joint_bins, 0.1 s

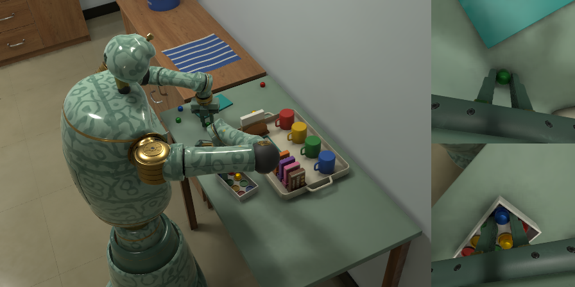R joints 95 25 -112 122 -132 85 -75, 351 -77 823, 0 1 -100, 49 87 1, 23. L joints 50 47 -56 117 101 -121 -23, 417 226 816, 0 -1 -100, 85 -53 0, 24. Torso joints 285. Base. Camera -92 -1236 2110, 25 69 -67, 90 -42 -10

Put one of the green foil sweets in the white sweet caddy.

128 128 128 128 128 128 128 88 128 128 128 128 128 129 127 49 128 128 128 128
